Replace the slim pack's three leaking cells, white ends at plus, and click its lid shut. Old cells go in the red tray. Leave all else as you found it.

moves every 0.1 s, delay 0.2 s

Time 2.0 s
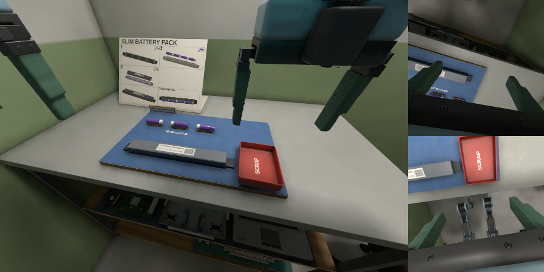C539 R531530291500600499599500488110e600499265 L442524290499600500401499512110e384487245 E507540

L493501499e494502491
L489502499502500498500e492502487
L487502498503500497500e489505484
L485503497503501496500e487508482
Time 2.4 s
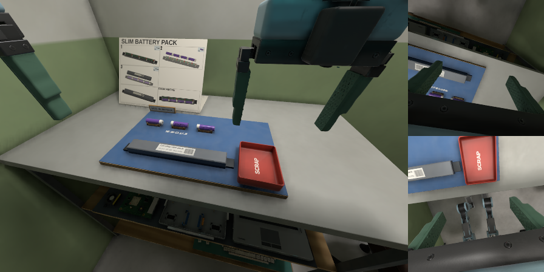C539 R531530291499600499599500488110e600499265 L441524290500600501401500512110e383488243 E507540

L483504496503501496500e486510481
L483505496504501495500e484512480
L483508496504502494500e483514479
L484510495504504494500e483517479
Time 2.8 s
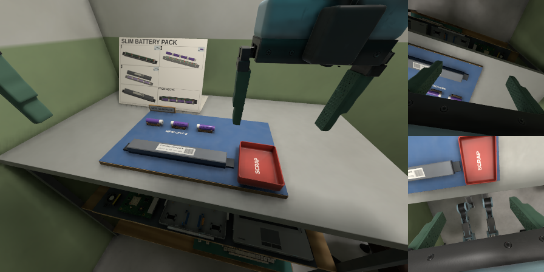C539 R531530291499600499599500488110e600499265 L435526288506600505401505513110e377491236 E507540

L486511495504505493500e483521480
L489512495505506492500e483524481
L492513495505507492500e483526483
L495515495505508492500e485527487
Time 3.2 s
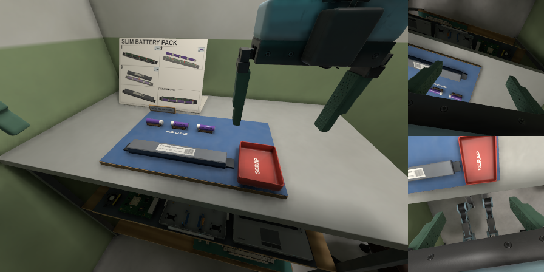C539 R531530291499600499599500488110e600499265 L428530286516598510403514519110e370499227 E507540

L500515496505509492500e486528490
L504515496506510492500e488528493
L507514496506511492500e489528496
L510513496506511492500e491528500
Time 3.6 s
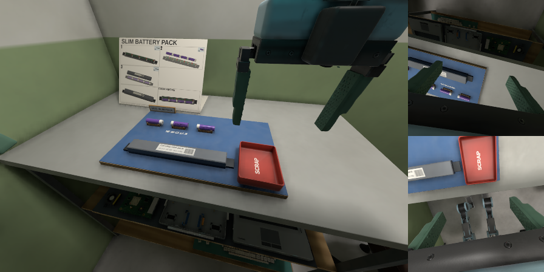C539 R531530291499600499599500488110e600499265 L427536284530594515408524532110e363511221 E507540

L513513497505511493500e493525503
L515511497505512494500e495521505
L515509497505512495500e496519507
L515508496505511495500e497519508
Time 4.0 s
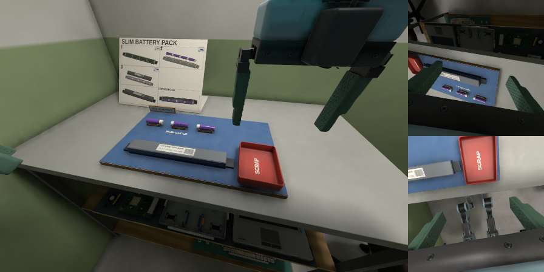C539 R531530291499600499599500488110e600499265 L431542283543589517418531549110e359523221 E507540

L514506497505509496500e498515507
L513505497504508497500e499511507
L511503498503507497500e499510507
L508503498502505498500
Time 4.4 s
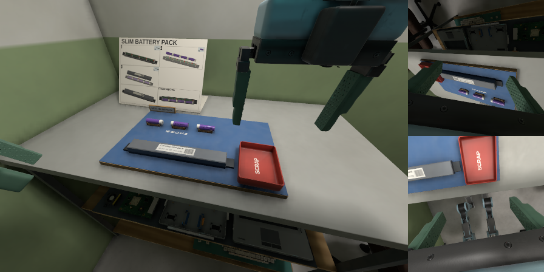C539 R531530291500600499599500488110e600499265 L438546281552584515430532564110e358530224 E507540

L505502499501503499500
hold
hold
hold
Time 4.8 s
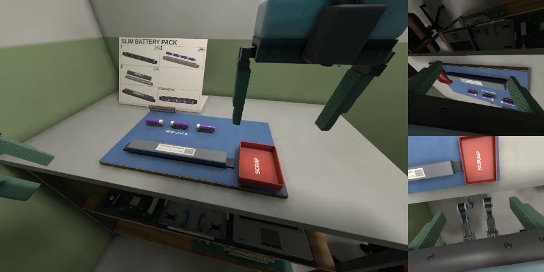C539 R531529291500600499599500488110e600499265 L441547281556582514436531571110e357533226 E507540

R502502499500500500460 L507500499500501500460
R505504497500501500460 L516502499500503501460e504533542
R508507496500501500460 L524503499500506501460e512542561
R511509495500501500460 L529504499500507502463e522534566
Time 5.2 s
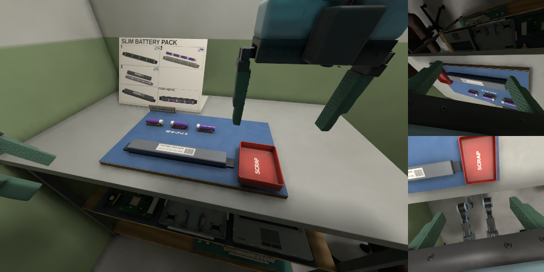C539 R531530291500600499599500488108e600500265 L442547281556582514437531571109e358535229 E507540

R513510493500502500460 L534504498501508503500e528522564
R517513489500503500460 L542504498501511504500e537514567
R522518487500504500460 L549505498502514505500
R525521486500504500464 L553505499502516505500
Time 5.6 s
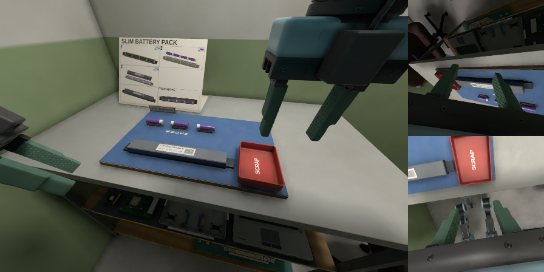C539 R536533288500600499599500486050e605501263 L454548280554583509443529577058e366549255 E507540

R526522485500505500500 L553506498502517505500
R525521485500505500500 L552506498503518505500
R525521485500505500500e525513482 L552505498504518505500
R524522486500505500500e524513481 L552505499505518504500
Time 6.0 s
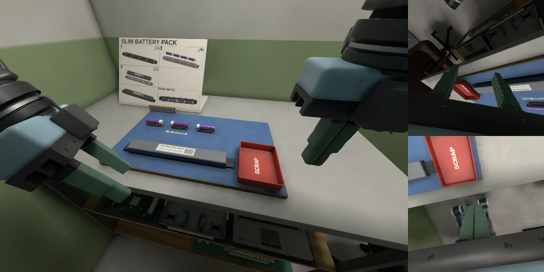C539 R546542282500600500598500480000e616507258 L476550279549587500460522589058e388551283 E507540

R523523486500505500500e523514481 L552505499505519504500
R522524487500504500500e521515481 L552505499505519504500
R520523489500504500500 L552505499505518503500e556489513
R515520491500503500500 L552506499505517502500e547482508
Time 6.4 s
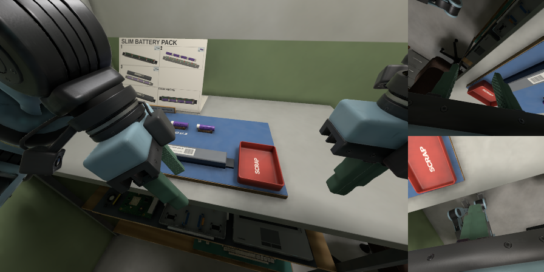C539 R556551276500600500596500472000e627513250 L498553279541591493485514598058e414549297 E507540

R510517494500502499500 L552505500506517502500e544481505
R505512497 L552506501506516502500e548487502
R502508499500501500500 L551507501505515501500e550492498
L548507501504512500500
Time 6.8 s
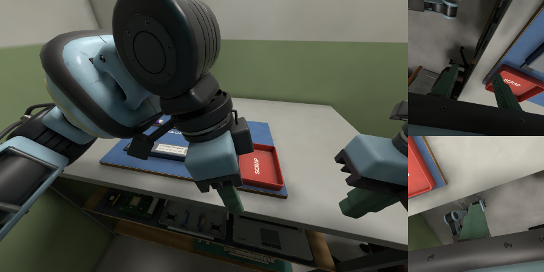C539 R563560272500600500595500468000e634519244 L520555278534594491511506599058e436542301 E507540

L541508501503509500500
R500500500 L529508501502507500500
L516507502502504499500
L506504501501501499500
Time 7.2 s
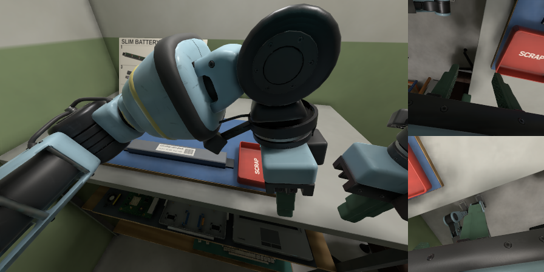C539 R563562272500600500594500467000e634520243 L541558278529595490529501596058e456539300 E507540

hold
L500500500
L500500501
E498501
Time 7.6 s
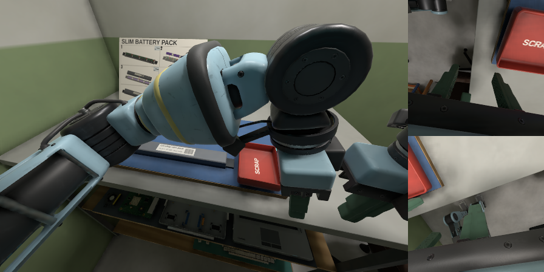C539 R563562272500600500594500467000e634520243 L545560278529595491532499595058e460540299 E507540

E482508
E456520
E432532
E426535
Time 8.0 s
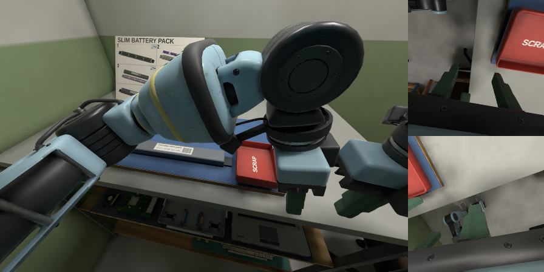C540 R562562274500600500596500471000e634519248 L543560280530595492529499596058e457540297 E505541

E443527
hold
hold
hold
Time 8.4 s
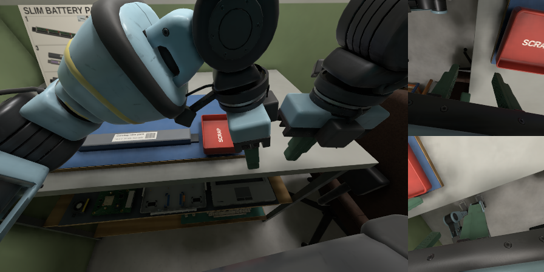C547 R547559290500600500600500498000e623517284 L527557290531595500501499600058e440537283 E489548

hold
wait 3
B502503502
B507508506
B514516510
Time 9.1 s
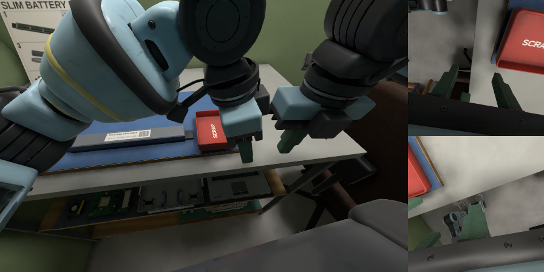C548 R545559291500600500600500501000e622516287 L526557291531595501499499600058e438537281 E487549

B521523515
B526528519
B529532522
B530534523
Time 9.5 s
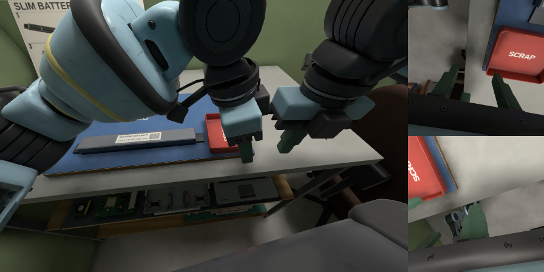C548 R545559291500600500600500501000e621517288 L526557291530595501499499600058e438537282 E487549

B529534522
B528532521
B525528519
B520522516
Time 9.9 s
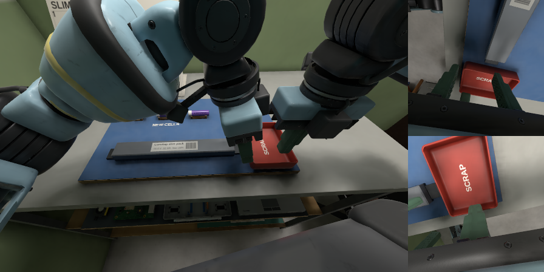C548 R545559291500600500600500501000e622516287 L526557291531595501499499600058e438537281 E487549

B514516511
B508509506
hold
hold
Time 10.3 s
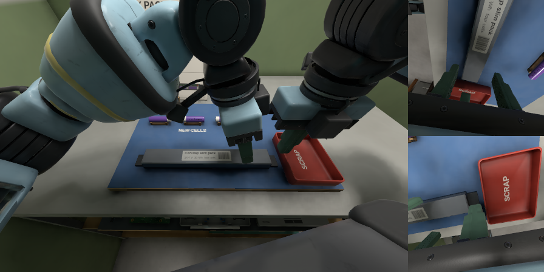C548 R545559291500600500600500501000e622516287 L526557291531595501499500600058e439537281 E487549

hold
hold
hold
L500500500
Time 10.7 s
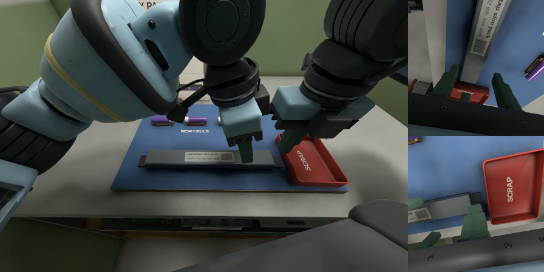C548 R545559291500600500600500501000e621516288 L526557291531595501499499600058e438537282 E487549

hold
hold
R502506499500501500500 L504504497500502500500
R504513498500502500500 L507509495500504500500
R504517498 L506515496
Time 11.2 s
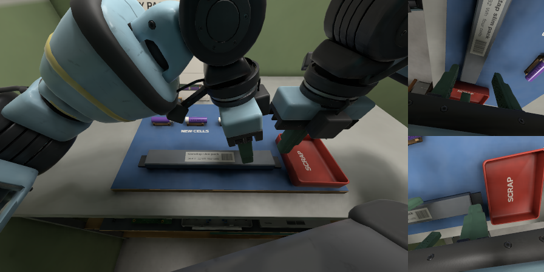C548 R545559291500600500600500501000e622516288 L526557291531595501499499600058e438537281 E487549

R501518499 L502519499
R499518500 L499518500
R500516500 L499514500
R501512500 L500509500
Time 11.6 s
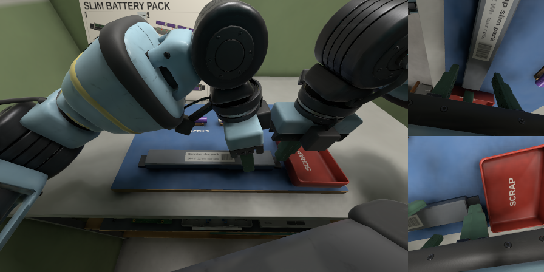C548 R546567290500600500600500499000e623520287 L528564289531595500502499600058e439540282 E487549

R500510500 L500505500500501500468
R499508500
R499510500 L500501501
R500511500
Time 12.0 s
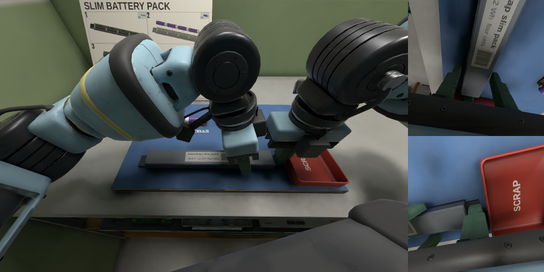C548 R546570291500600500600500499000e624523288 L528567289531595500503499600043e438543282 E487549

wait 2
R500512500 L500499500
R499514500 L500498500499500499500
L500496500
L500494500500500498500
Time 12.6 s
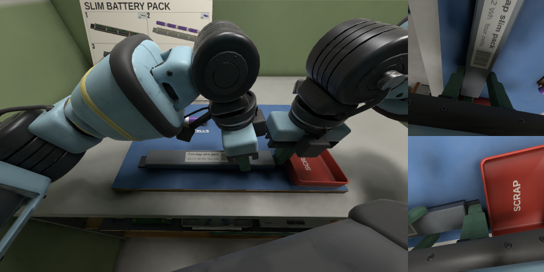C548 R546570291500600500600500499000e624523288 L528567290531595500503499600039e438543282 E487549

hold
hold
L500500502
hold
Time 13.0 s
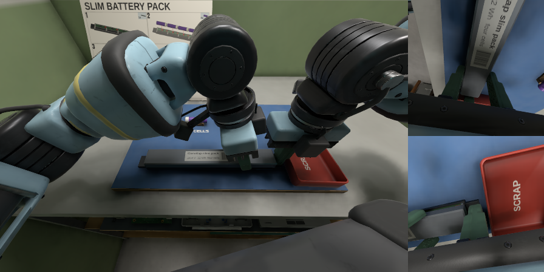C548 R546571291500600500600500499000e624523288 L528565289533594500503499600039e438543282 E487549

hold
hold
L500501502
L500501503
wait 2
